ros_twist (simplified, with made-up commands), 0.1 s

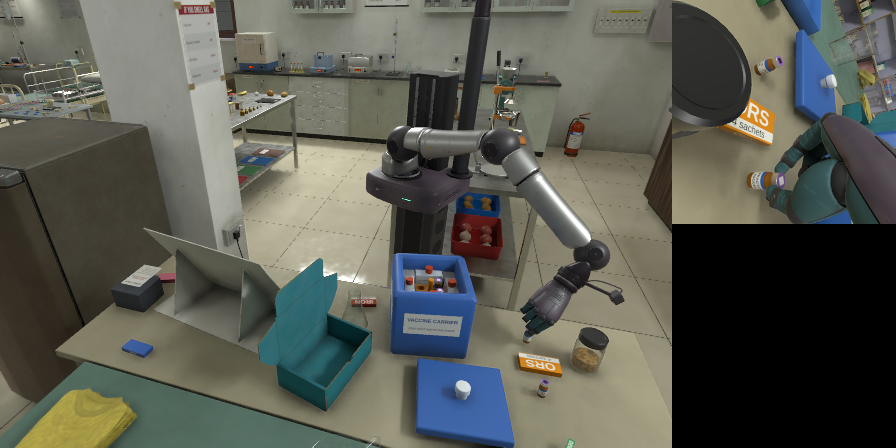R 270 562 54, 3 -40 -91, 100 8 0, 4, tips 15 32 124, 16 58 125, 6 44 69, -10 40 61, -21 40 55. Base. Camera 1186 744 793, -64 -60 -47, -68 73 -1

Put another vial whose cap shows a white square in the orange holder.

twist: {linear: {x: 0.011, y: -0.019, z: 0.230}, angular: {x: 0.00, y: 0.00, z: 0.00}}
gripper: {position: 0.000}
thumb: {thumb_x: 0.000, thumb_y: 0.000, thumb_z: 0.000}
index: {index_x: 0.000, index_y: 0.000, index_z: 0.000}
middle: {middle_x: 0.000, middle_y: 0.000, middle_z: -0.010}
ring: {ring_x: 0.000, ring_y: 0.011, ring_z: -0.009}
little: {little_x: -0.006, little_y: -0.002, little_z: -0.015}
cmd_vel: {linear: {x: 0.000, y: 0.000}, angular: {z: 0.00}}
